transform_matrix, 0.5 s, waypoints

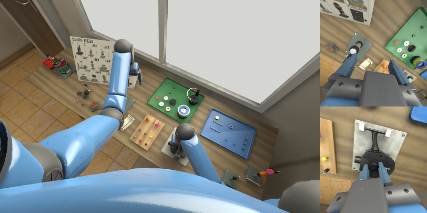R 319 -66 74, 0 0 -100, -3 -100 0, 30. L 616 235 217, 0 0 -100, 0 -100 0, 94. Base. Camera 95 8 896, 48 6 -87, 12 -99 0
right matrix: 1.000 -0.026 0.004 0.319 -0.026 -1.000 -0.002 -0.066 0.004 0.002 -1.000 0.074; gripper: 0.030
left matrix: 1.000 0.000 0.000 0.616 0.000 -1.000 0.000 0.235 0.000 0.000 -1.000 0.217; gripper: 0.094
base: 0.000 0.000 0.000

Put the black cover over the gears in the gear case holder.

right matrix: 1.000 -0.026 0.004 0.320 -0.026 -1.000 -0.002 -0.067 0.004 0.002 -1.000 0.069; gripper: 0.000
left matrix: 1.000 -0.001 0.000 0.616 -0.001 -1.000 0.000 0.235 0.000 0.000 -1.000 0.217
